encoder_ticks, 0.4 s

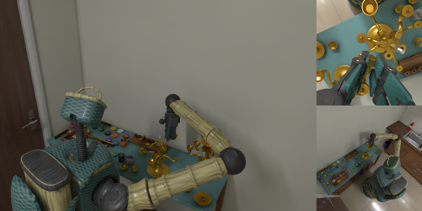R joints 117 42 89 116 -63 -96 -77, 585 -87 294, -2 1 -100, 47 88 0, 13. Torso joints 517. Camera -463 -869 1174, 68 57 -46, 66 -75 4
3384,2521,3061,3362,1333,951,1176,13,517

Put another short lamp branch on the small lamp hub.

3357,2472,3051,3340,1300,983,1186,0,517
